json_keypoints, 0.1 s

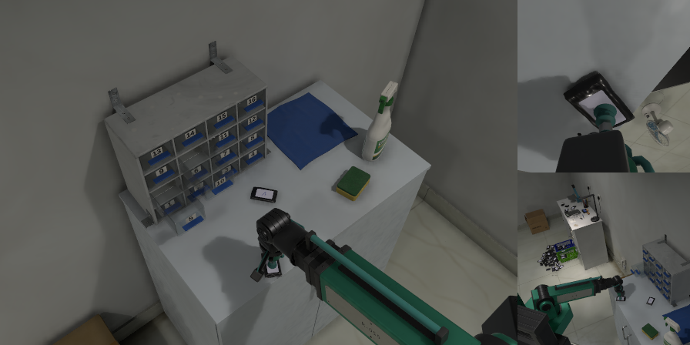R 424 -346 10, 0 0 -100, -100 9 0, 0. Camera 387 271 1187, 7 -61 -79, -99 -12 0
{"arm": {"points": [423.7, -345.9, 129.8, 433.7, -347.4, 9.8, 413.8, -345.5, 9.8]}}

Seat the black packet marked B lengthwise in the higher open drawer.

{"arm": {"points": [423.8, -346.0, 135.7, 433.7, -347.4, 15.7, 413.8, -345.5, 15.8]}}
